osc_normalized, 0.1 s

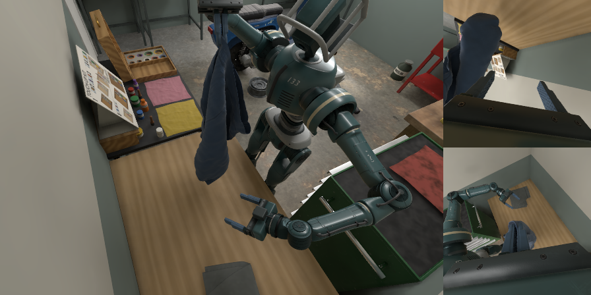R 425 50 1516, 16 65 -74, 97 -23 1, 4. L 478 361 1116, 50 -76 -42, 83 56 -1, 90. Base. Camera 673 569 1818, -29 -52 -80, -91 40 7

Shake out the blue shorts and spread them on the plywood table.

[0.021, -0.018, -0.001, 0.005, -0.002, -0.039, 0.89, -0.014, -0.040, 0.028, 0.003, -0.010, -0.014, -0.64, 0.000, 0.000, 0.000]
